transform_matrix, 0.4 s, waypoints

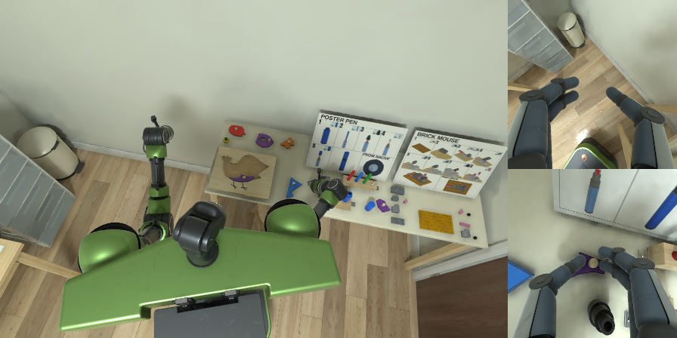R 475 -545 791, 57 -30 -76, -13 -95 28, 18, tips 0 -19 146, 12 17 147, -12 17 147. L 697 220 993, 41 49 -77, 49 -83 -27, 39, tips 0 29 145, 12 -27 146, -12 -27 146. Base. Camera -128 -58 2176, 45 -11 -88, -16 -99 4
right matrix: 0.811 -0.132 0.571 0.475 0.058 -0.952 -0.302 -0.545 0.583 0.278 -0.764 0.791; gripper: 0.018; thumb: 0.000 -0.019 0.146; index: 0.012 0.017 0.147; middle: -0.012 0.017 0.147
left matrix: 0.770 0.487 0.412 0.697 0.260 -0.829 0.495 0.220 0.583 -0.274 -0.765 0.993; gripper: 0.039; thumb: 0.000 0.029 0.145; index: 0.012 -0.027 0.146; middle: -0.012 -0.027 0.146
base: 0.000 0.000 0.000

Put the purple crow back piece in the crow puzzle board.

right matrix: 0.815 -0.130 0.564 0.475 0.053 -0.954 -0.296 -0.546 0.576 0.271 -0.771 0.790; gripper: 0.009; thumb: 0.000 -0.012 0.145; index: 0.012 0.012 0.147; middle: -0.012 0.012 0.147
left matrix: 0.771 0.488 0.409 0.697 0.261 -0.828 0.496 0.220 0.581 -0.275 -0.766 0.993
